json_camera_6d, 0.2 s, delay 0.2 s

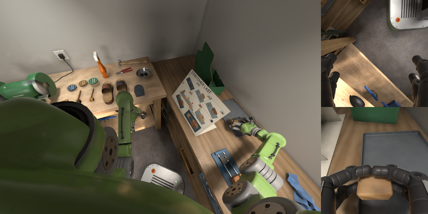R 560 101 816, -23 -34 91, 96 -24 16, 0, tips 18 -11 131, 18 3 127, -18 34 138, -18 -34 138. L -160 100 741, 7 54 84, -45 77 -46, 126, tips 18 74 147, 18 -74 147, -18 -74 147, -18 74 147. Base. Camera 1589, 0 -56 -83
{"right": {"position": [0.560, 0.101, 0.816], "rotation": [-0.162, -0.910, -0.382, 0.959, -0.236, 0.157], "gripper": 0.000, "thumb": [0.018, -0.011, 0.131], "index": [0.018, 0.003, 0.127], "middle": [-0.018, 0.034, 0.138], "ring": [-0.018, -0.034, 0.138]}, "left": {"position": [-0.160, 0.100, 0.741], "rotation": [0.891, 0.341, -0.300, -0.448, 0.768, -0.458], "gripper": 0.126, "thumb": [0.018, 0.074, 0.147], "index": [0.018, -0.074, 0.147], "middle": [-0.018, -0.074, 0.147], "ring": [-0.018, 0.074, 0.147]}, "base": [0.000, 0.000, 0.000]}

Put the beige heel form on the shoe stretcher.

{"right": {"position": [0.560, 0.101, 0.817], "rotation": [-0.162, -0.910, -0.381, 0.959, -0.236, 0.157], "gripper": 0.040, "thumb": [0.018, -0.029, 0.132], "index": [0.018, 0.029, 0.131], "middle": [-0.018, 0.025, 0.127], "ring": [-0.018, -0.025, 0.126]}, "left": {"position": [-0.159, 0.100, 0.742], "rotation": [0.891, 0.341, -0.300, -0.448, 0.767, -0.459], "gripper": 0.126, "thumb": [0.018, 0.074, 0.147], "index": [0.018, -0.074, 0.147], "middle": [-0.018, -0.074, 0.147], "ring": [-0.018, 0.074, 0.147]}, "base": [0.000, 0.000, 0.000]}
